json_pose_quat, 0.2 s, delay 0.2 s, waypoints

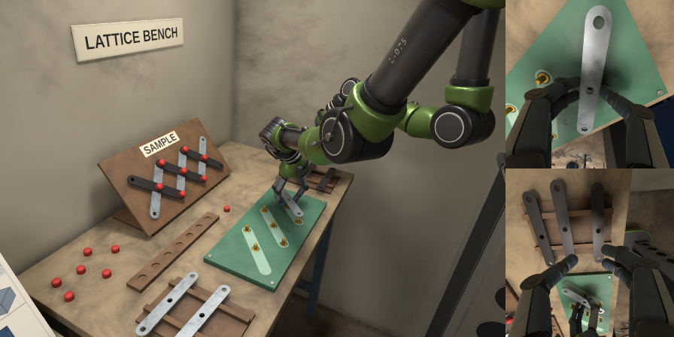R 372 -371 118, -1 0 -100, -100 -2 1, 34, tips 0 -26 145, 12 25 146, -12 25 146. L 403 -147 34, 2 2 -100, -70 -71 -3, 23, tips 0 20 145, 12 -20 146, -12 -20 146. Base. Camera 119 702 613, 39 -79 -47, -88 -46 5
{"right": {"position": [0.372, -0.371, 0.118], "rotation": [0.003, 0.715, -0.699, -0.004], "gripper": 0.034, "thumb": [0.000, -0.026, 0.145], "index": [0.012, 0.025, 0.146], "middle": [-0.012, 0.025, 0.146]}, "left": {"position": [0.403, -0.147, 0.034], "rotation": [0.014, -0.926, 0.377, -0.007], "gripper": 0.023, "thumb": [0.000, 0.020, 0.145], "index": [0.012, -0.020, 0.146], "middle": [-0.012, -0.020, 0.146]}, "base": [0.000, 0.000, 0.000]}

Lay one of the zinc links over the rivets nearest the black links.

{"right": {"position": [0.371, -0.371, 0.118], "rotation": [0.002, 0.717, -0.697, -0.003], "gripper": 0.033}, "left": {"position": [0.404, -0.147, 0.021], "rotation": [0.011, -0.928, 0.372, -0.013], "gripper": 0.009, "thumb": [0.000, 0.013, 0.143], "index": [0.012, -0.012, 0.144], "middle": [-0.012, -0.014, 0.143]}}
